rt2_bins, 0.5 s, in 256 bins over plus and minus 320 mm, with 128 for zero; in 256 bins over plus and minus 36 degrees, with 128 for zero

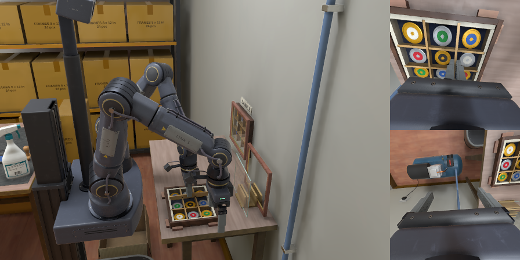R 399 -380 202, 0 0 -100, 0 100 0, 110. L 371 -45 45, 2 0 -100, 0 100 0, 4. Base. Camera 179 -1153 876, 17 89 -43, 98 -18 1

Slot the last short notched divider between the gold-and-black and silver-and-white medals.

0 128 128 128 128 128 128 0 128 128 126 128 128 128 255 128 128 128
